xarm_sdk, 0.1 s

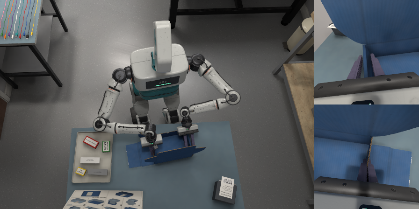R 484 -131 18, 33 -1 -94, -2 -100 0, 2. L 525 109 44, 84 -2 -54, -1 -100 2, 30. Base. Camera 814 -216 1654, -37 11 -92, 22 98 2
right.set_servo_cartesian([484.2, -131.5, 18.1, 180.0, -19.1, -1.2])
right.set_gripper_position(15)
left.set_servo_cartesian([525.5, 108.9, 43.6, 178.3, -57.4, 0.9])
left.set_gripper_position(200)
base.move(0.0, 0.0, 0.0)

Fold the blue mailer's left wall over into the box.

right.set_servo_cartesian([482.0, -130.6, 8.2, 180.1, -18.0, -0.4])
right.set_gripper_position(0)
left.set_servo_cartesian([527.6, 113.0, 43.7, 185.5, -57.0, -4.6])
left.set_gripper_position(196)
